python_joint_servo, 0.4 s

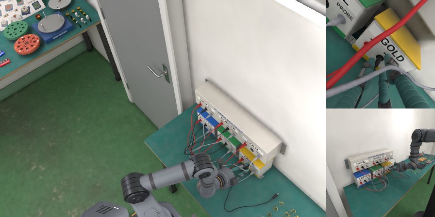R joints 4 108 79 107 0 -79 110, 105 -550 870, 1 -88 -47, 0 -47 88, 25. Torso joints 845. Base. Camera -430 100 2564, 53 -27 -80, -60 -79 -14
arm.servo_j([0.076, 1.890, 1.373, 1.870, 0.000, -1.384, 1.924])
arm.gripper.move(0.025)
torso.move(0.845)
base.move(0.000, 0.000, 0.000)

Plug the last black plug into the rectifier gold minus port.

arm.servo_j([0.146, 2.026, 1.317, 1.951, -0.184, -1.398, 1.892])
